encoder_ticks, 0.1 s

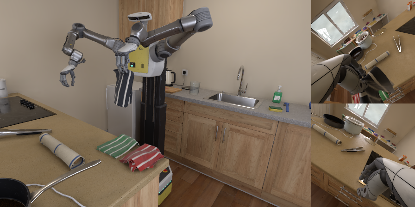R joints 105 86 -122 121 -118 36 -107, 522 -315 1124, -5 10 -99, 100 0 -5, 22, tips 15 32 135, 25 69 135, 6 70 135, -11 70 131. L joints 115 88 -112 140 64 -59 84, 553 267 1284, -1 0 -100, -100 1 1, 0, tips 17 -41 133, 25 -57 135, 6 -58 135, -11 -52 132. Torso joints 889. Base. Camera 1266 976 1400, -79 -54 -28, -58 82 4
3246,3032,658,3426,704,2459,834,22,15,32,135,25,69,135,6,70,135,-11,70,131,3353,3046,777,3642,2773,1378,3002,0,17,-41,133,25,-57,135,6,-58,135,-11,-52,132,889,0,0,2048

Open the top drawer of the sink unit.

3246,3032,658,3426,704,2459,834,22,15,31,134,25,70,136,7,70,135,-11,70,131,3353,3046,777,3642,2773,1378,3002,0,18,-53,129,23,-50,132,6,-54,133,-11,-53,132,889,-4,-6,2082
